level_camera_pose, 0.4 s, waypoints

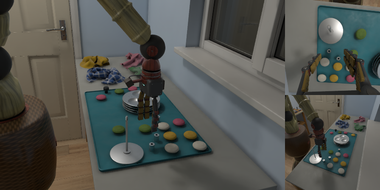R 35 487 794, -1 100 1, -40 -1 92, 80. Base. Camera 617, 1 43 90, 100 -3 0
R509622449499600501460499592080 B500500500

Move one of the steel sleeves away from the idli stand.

R513632445500600500462500592036
